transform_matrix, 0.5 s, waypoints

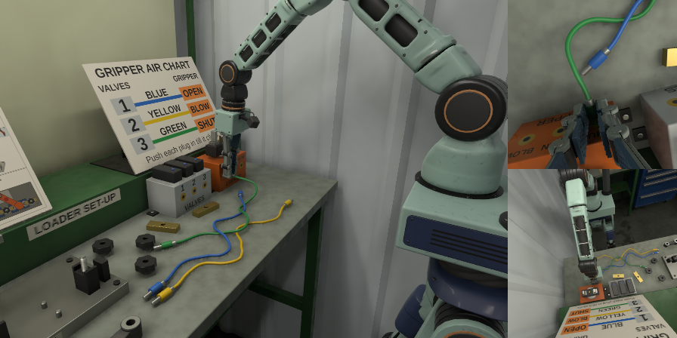R 606 -63 65, 8 0 -100, -3 100 0, 13. Camera 29 751 443, 49 -80 -35, -85 -52 1
matrix: -0.997 -0.027 0.076 0.606 -0.027 1.000 0.004 -0.063 -0.076 0.002 -0.997 0.065; gripper: 0.013

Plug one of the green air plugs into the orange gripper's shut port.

matrix: -0.973 0.218 0.070 0.593 0.217 0.976 -0.015 -0.060 -0.071 0.000 -0.997 0.085; gripper: 0.029
